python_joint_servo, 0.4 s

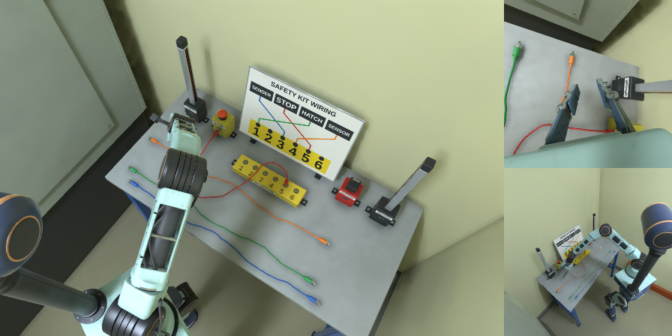R joints -28 51 30 91 0 16 82, 403 566 940, 4 56 -83, 63 63 45, 42. Torso joints 413. Base. Camera 197 -212 2088, 28 37 -89, 81 -58 1
arm.servo_j([-0.495, 0.890, 0.515, 1.584, 0.002, 0.282, 1.433])
arm.gripper.move(0.042)
torso.move(0.413)
base.move(0.000, 0.000, 0.000)

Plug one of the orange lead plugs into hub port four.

arm.servo_j([-0.402, 1.040, 0.647, 1.504, 0.127, 0.348, 1.458])
